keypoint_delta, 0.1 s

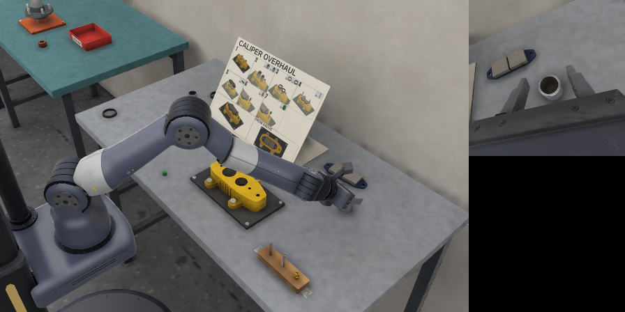R 324 974 996, 64 60 48, 59 1 -81, 64. Base. Camera 1043, 0 64 76, 100 0 0

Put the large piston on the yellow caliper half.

R500523502 B500500500
